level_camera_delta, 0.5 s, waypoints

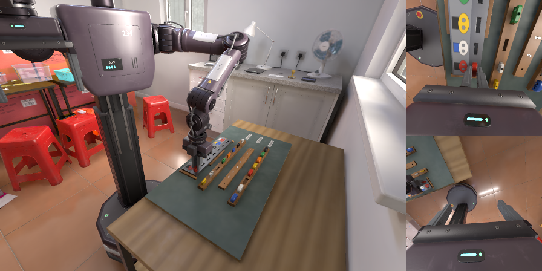R -308 113 354, 0 100 0, -75 0 -66, 110. L -10 484 582, 0 100 0, 83 0 -56, 11. Base. Camera 536, 2 50 86, 100 -3 0

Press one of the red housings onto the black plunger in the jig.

R501500499500500500500 L499517501500500500489 B500500500
